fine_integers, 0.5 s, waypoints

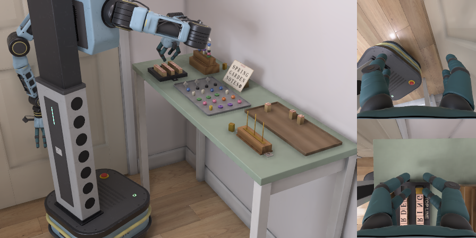R 439 -71 883, 16 42 -90, 94 -35 0, 24, tips 19 -20 131, 19 20 132, -19 20 131, -19 -20 131. L -46 348 465, 0 0 -100, 70 71 0, 112, tips 19 66 131, 19 -66 131, -19 -66 131, -19 66 131. Base. Camera -991 -1531 1626, 63 62 -47, 69 -72 -1
43887,-7059,88295,-23216,-16180,-5448,2440,1858,-2015,13133,1857,2045,13156,-1857,2016,13131,-1857,-1987,13083,-4597,34770,46526,-11852,-29070,12,11170,1854,6609,13105,1857,-6608,13105,-1857,-6608,13105,-1857,6611,13103,0,0,0

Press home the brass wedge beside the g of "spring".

42768,-6470,87695,-23033,-16058,-5643,2451,1858,-2021,13130,1857,2055,13151,-1857,1945,13078,-1857,-1959,13059,-4624,34863,46446,-11856,-29089,90,11170,1854,6610,13104,1857,-6608,13104,-1857,-6608,13104,-1857,6613,13102,-3,-1,-2
